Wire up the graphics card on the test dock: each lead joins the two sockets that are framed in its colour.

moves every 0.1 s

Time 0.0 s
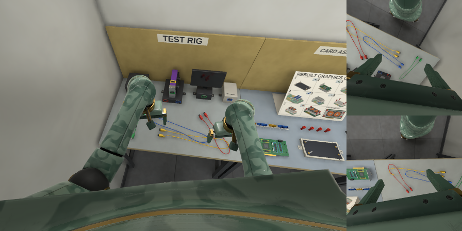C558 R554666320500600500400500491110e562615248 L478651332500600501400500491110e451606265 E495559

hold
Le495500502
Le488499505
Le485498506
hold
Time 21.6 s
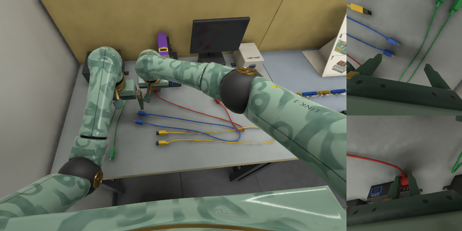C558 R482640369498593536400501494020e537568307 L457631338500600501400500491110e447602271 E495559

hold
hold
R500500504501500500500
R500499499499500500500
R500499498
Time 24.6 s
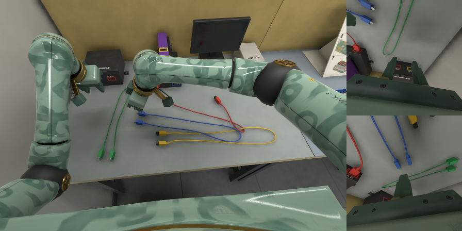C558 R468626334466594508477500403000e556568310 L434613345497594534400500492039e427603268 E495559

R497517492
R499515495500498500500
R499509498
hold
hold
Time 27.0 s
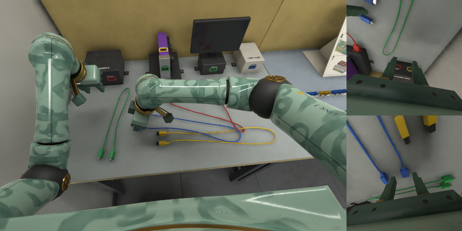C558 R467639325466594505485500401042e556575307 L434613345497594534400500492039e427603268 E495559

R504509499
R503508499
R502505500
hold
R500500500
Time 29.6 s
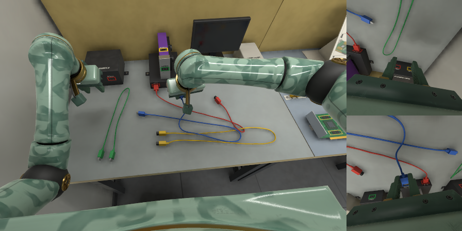C558 R510624348493593535402500480020e583564309 L434613345497594534400500492039e427603268 E495559

R521500510500512499500
R511500505500506500500
hold
hold
R500500499
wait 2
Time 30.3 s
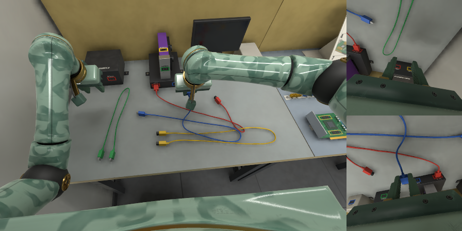C558 R516624351497593536400500491020e586564308 L434613345497594534400500492039e427603268 E495559

B500499500
B500494500
B500486500
B500477501
B500468501
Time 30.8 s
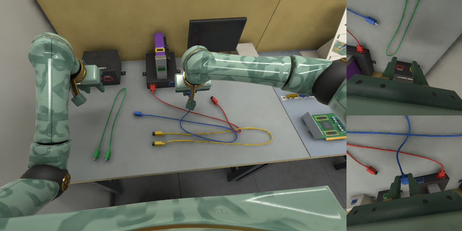C558 R516624351497593536400501491020e586564308 L434613345497594534400500492039e428603268 E495559

B499461501
B499455500
B500450501
B500445501
B499443501
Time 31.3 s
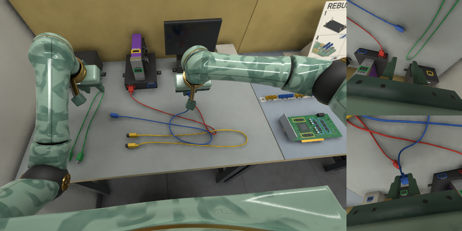C558 R516624350497593536400500491020e586564308 L434613345497594534400500492039e427603268 E495559

B499441501
B499441501
B500443501
B500445501
B500449501
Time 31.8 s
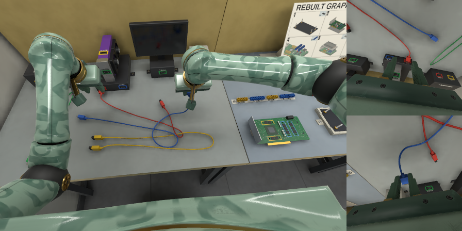C558 R516624350497593536400500491020e586564308 L434613345497594534400500492039e427603268 E495559

B499455500
B499461500
B500468501
B500476501
B500485500
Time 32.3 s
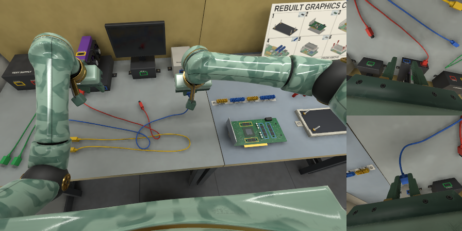C558 R515624350497593536400500491020e585564308 L434613345497594534400500492039e427603268 E495559

B500494500
hold
hold
hold
hold
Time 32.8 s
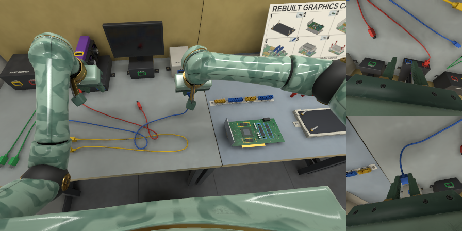C558 R516624350497593536400500491020e586564308 L434613345497594534400500492039e427603268 E495559

hold
hold
E501499
E516491
E544475
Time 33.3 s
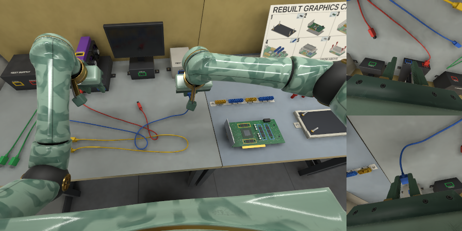C558 R517624350498593536400500492020e587564307 L436613346498594534400500493039e428603269 E496558

E576457
E596445
E597444
E577455
E546473
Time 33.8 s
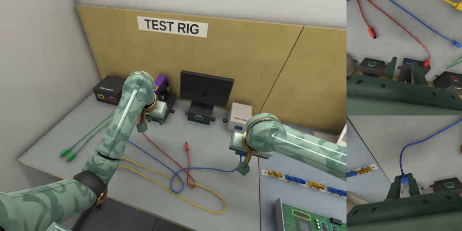C543 R566629329513593533407500536020e610568259 L490618360513594532407500537039e450607294 E521544

hold
hold
hold
hold
hold
hold
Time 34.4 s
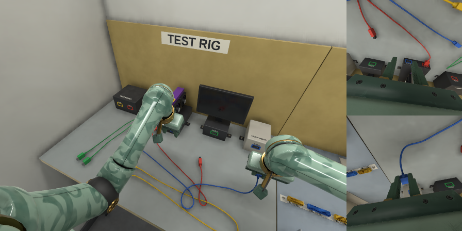C541 R573630323516593532410500543020e612569251 L500618360515594531410500544039e455608297 E525541

R500504510
R501510521
R504513530
R509514536
R511513535
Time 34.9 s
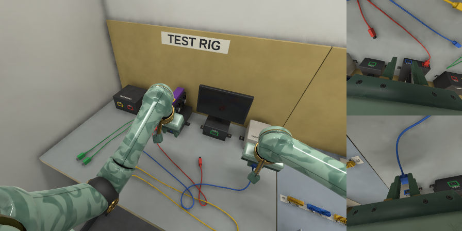C541 R576636337516594531410501543020e604572257 L500618360515594531410500544039e455608297 E525541

R511511531
R509507523
R507504516
R504502508
R501500502
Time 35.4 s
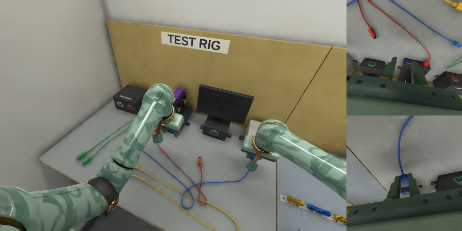C541 R580639347516593532410500543020e596573263 L500618360515594531410500544039e455608297 E525541

hold
hold
R507498506501501500500
R514498512502501501500
R512499513
R507501510501500500500
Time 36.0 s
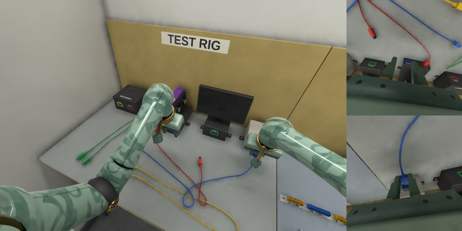C541 R584639351515593533410499544020e595572264 L500618360515594531410500544039e455608297 E525541

R504501508501500499500
R503501505
R502502503
R503502503
R502501503
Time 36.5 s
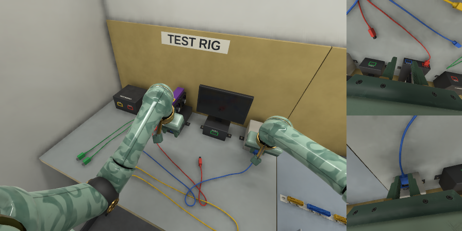C541 R586640354516593534410499544020e592573266 L500618360515594531410500544039e455608297 E525541

R502501502
R502501503501500500500
R503501504
R503501505501500499500
R503500506
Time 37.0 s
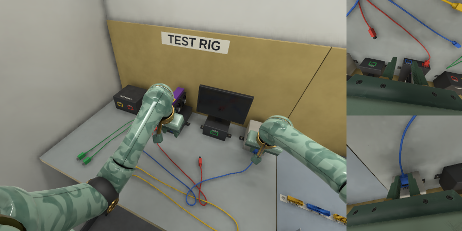C541 R586640355516593534410499544020e591573267 L500618360515594531410500544039e455608297 E525541

R504500508502500499500
R505500509
R505500510503500499500
R506500510
R506500511
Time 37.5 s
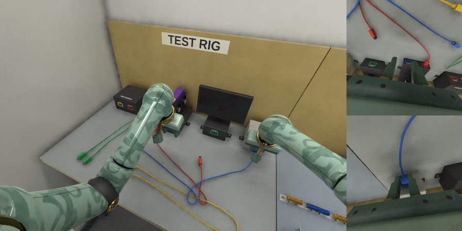C540 R587640357516593535410499543020e588572269 L500618361515594531410500544039e455608298 E525541

hold
R506500511504501498500
hold
hold
R503500504502501500500
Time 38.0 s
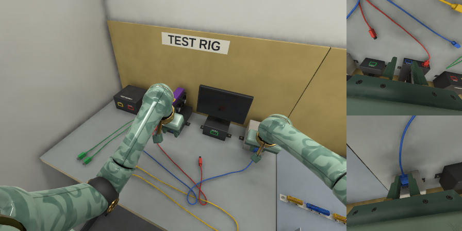C540 R587640357516593534410500543020e588572269 L500618361515594531410500544039e455608298 E525541

R500499499500501501500
R499499498
R499499498
R499499498500500500500
hold
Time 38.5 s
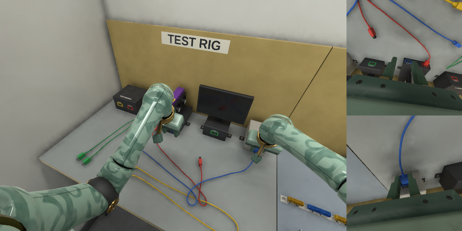C541 R587640355515593534410499544020e590572267 L500618360515594531410500544039e455608297 E525541

L498500500500499500500
R500499499 L489501502500495500500
R500499499499500500516 L478503504500489500500
L470505507500482500500
L466506509500476500500
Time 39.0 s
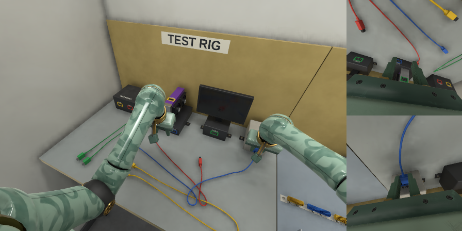C541 R587640356515593533410499544020e589572267 L490620363508594533403500524039e452609296 E525541

R500500499 L464507509501471500500
R499498498 L462508508501468501462
R496489493 L463508508500467501500
R494480487e523492490 L464508508500467500500
R493473482e526488489 L465509508500467500500e499499501
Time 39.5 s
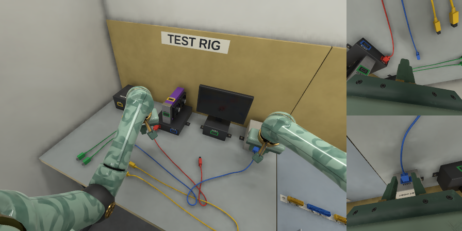C541 R585634352515593533410499544036e594571265 L470625368488594532407500464000e452611293 E525541

R492469481 L464511507500468501500
R493472485 L465513507501471501500
R495479490 L468515506501475500500
R497488495 L472516506500482500500
R499495498 L478516504500489501500
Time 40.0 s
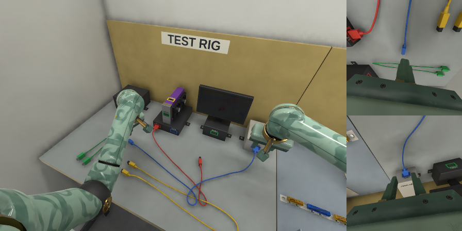C541 R582624346515593533410499544036e602566261 L453634372475594523432500426000e450610295 E525541

L486516502500494501500
L493513501501498500500e485501499
L498508500
hold
L500499500
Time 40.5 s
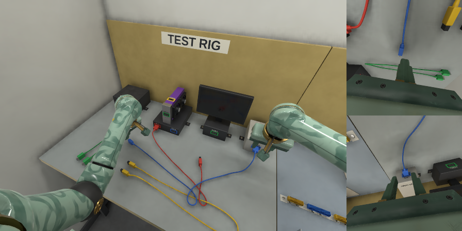C541 R582623346515593533410499544036e603566261 L450639372474594522435500424000e444610294 E525541

hold
hold
hold
L503508498500501500500
L505516498
L503516498
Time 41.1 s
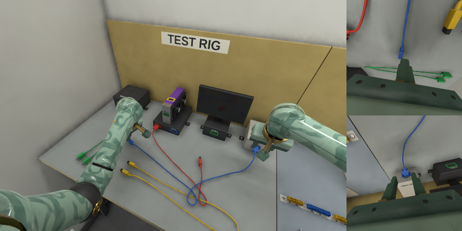C541 R582623346515593533410499544036e603566261 L451642372474594523434500425000e443611294 E525541

L501512500
L503505503
L507503508
L510504511
L510506511499500499540
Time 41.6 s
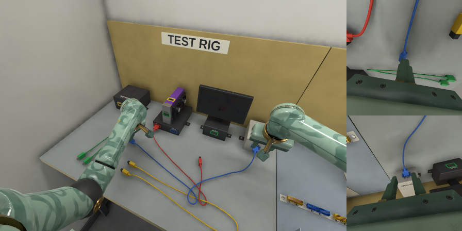C541 R582623346515593533410499544036e603566262 L453643375474594523434500425000e444609297 E525541

L505507506499500500540
L501503501499500500536
hold
L501499499
L502504499
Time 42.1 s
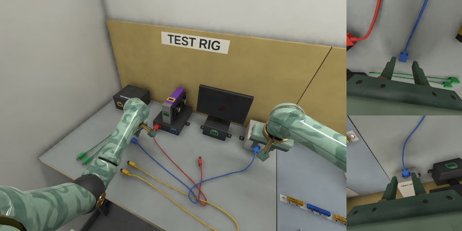C541 R582623346515593533410499544036e602566261 L455645377474594522434500425042e445608298 E525541

L503509497
L503509497
L502507497
L501505498
L500503499
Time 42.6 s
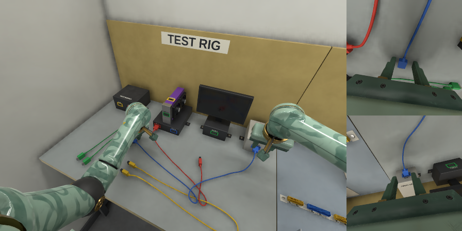C541 R582623346515593533410499544036e602566261 L457649376474594522434500425042e445609297 E525541

hold
hold
L500502500500500500460
L500502500500500500460
L499502499500500500469
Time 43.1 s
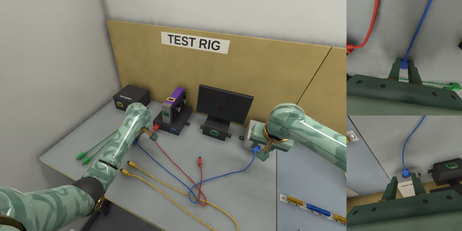C541 R582623346515593533410499544036e602566262 L457649376474594523434500425020e445609297 E525541

hold
hold
hold
L501491499e501499502
L503480497499502500500
R500499500 L508476496500507500500
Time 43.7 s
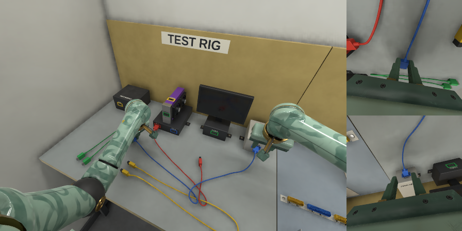C541 R582623346515593533410499544036e603566261 L458644375475594523432500426020e446609296 E525541

L513478494500513501500
L520482491499520501500
L525487489499525500500
L527491487500530500500e488504492
L528495486500533500500e482503494
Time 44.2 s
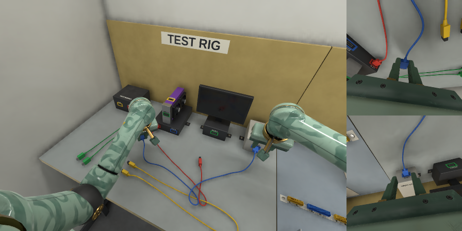C541 R582623346515593533410499544036e602566261 L469636370485594531409499458020e445611293 E525541

L529499486500533499500
L529502488500533499500
L531504491500533499500
L532506495499532500500
L530508502500528500500
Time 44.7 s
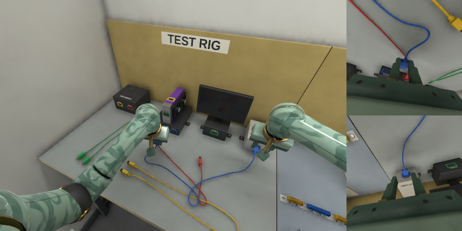C541 R582623346515593533410499544036e603566261 L487638364508594533403499525020e438610294 E525541

L526510508500522499500
L521511513500515499500
L516511516500508499500
L512510515
L508508513
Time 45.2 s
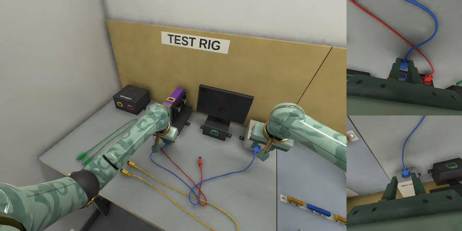C541 R582623346515593533410499544036e602566261 L497644371515594531410500544020e442607300 E525541

L504504508
hold
hold
hold
hold
L501497508
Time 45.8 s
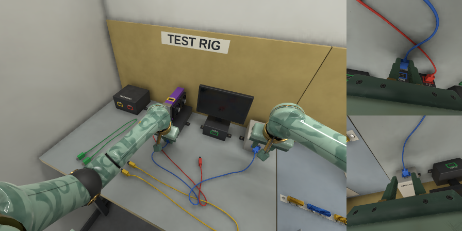C541 R582623346515593533410499544036e602566261 L498645373515594531410500544020e443606301 E525541

L503495516501500499500
L505496516
L504500512
L503501508
L502501505
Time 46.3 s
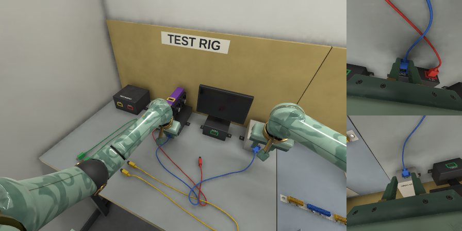C541 R582623346515593533410499544036e602566261 L500644380516594532410501544020e446602306 E525541

L502501504
L501502503
L501501503501500500500
L501501503
L501501503
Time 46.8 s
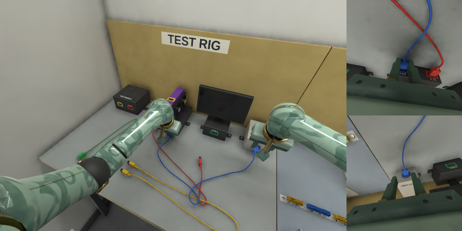C541 R582623346515593533410499544036e603566262 L501645382516593532410500544020e448602307 E525541

L501501505
L502501506
L502500507501499499500
L503500508502499499500
L503500510503500499500
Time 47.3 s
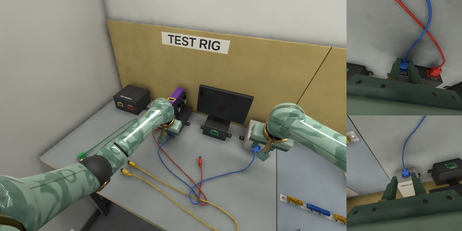C541 R582623346515593533410499544036e603566262 L502645383516593532410500544020e449601308 E525541

L504500512
L504499512503499499500
L504500511
hold
hold
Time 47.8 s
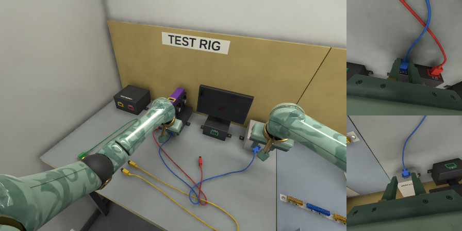C540 R582623347515593533410499544036e603566263 L502645385516593532410500544020e450600310 E525541

L501499504501500499500
L498499499499500500500
L498499498
L499499498
hold
